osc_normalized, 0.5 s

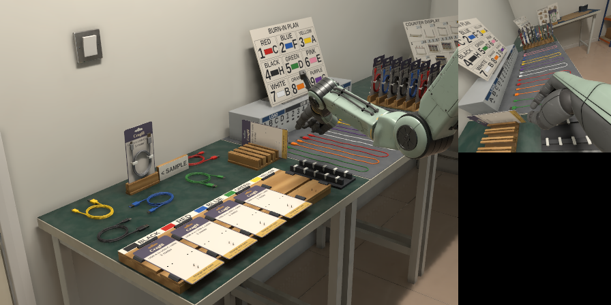R 820 -101 131, 74 18 -65, 6 -98 -20, 0, tips 19 43 148, 22 70 150, 8 52 90, -13 48 79. Base. Camera -435 910 679, 80 -47 -37, -52 -85 -4

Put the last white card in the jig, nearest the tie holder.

[0.295, -0.012, -0.145, -0.145, -0.041, 0.045, 1.00, 0.000, 0.000, 0.000, 0.000, 0.000, 0.000, 0.000, 0.000, 0.000, 0.000, 0.000, 0.000, 0.000, 0.000, 0.000]
